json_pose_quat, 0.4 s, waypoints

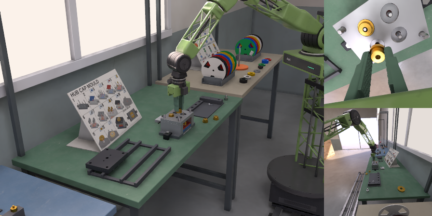R 996 223 117, 0 0 -100, -88 -47 0, 23. Base. Camera 1560 1771 788, -27 -89 -37, -95 30 -2
{"arm": {"position": [0.996, 0.223, 0.117], "rotation": [0.000, 0.858, -0.513, 0.000], "gripper": 0.023}, "base": [0.000, 0.000, 0.000]}

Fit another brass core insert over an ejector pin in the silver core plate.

{"arm": {"position": [0.996, 0.226, 0.113], "rotation": [-0.002, 0.858, -0.513, 0.000], "gripper": 0.010}}
